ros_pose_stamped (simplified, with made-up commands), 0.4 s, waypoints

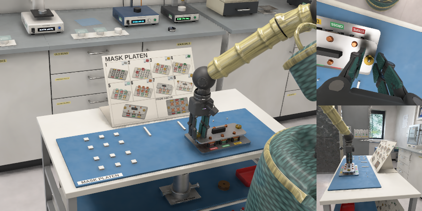R 682 -82 70, 0 0 -100, 13 99 0, 31. Camera -551 823 963, 77 -45 -46, -48 -88 6
pose: {position: {x: 0.6816, y: -0.0817, z: 0.0702}, orientation: {x: 0.067, y: 0.998, z: 0.002, w: 0.002}}
gripper: {position: 0.0305}

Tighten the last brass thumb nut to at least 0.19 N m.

pose: {position: {x: 0.6819, y: -0.0822, z: 0.0699}, orientation: {x: -0.363, y: 0.932, z: 0.000, w: 0.005}}
